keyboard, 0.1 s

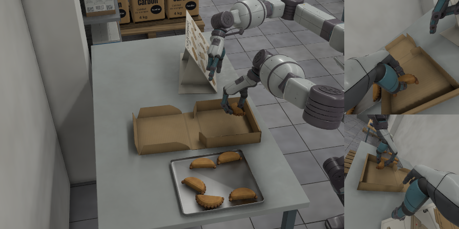R 151 1052 1723, -9 97 -20, -38 -22 -90, 67, tips 21 -1 153, 22 118 154, 9 54 93. L 218 1092 1498, 0 100 -1, 99 0 13, 19, tips 22 -39 154, 30 -78 155, 5 -77 155. Base. Camera 1195, -3 60 80, 100 5 0

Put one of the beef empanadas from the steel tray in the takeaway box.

L> d3 f1 w18 x15
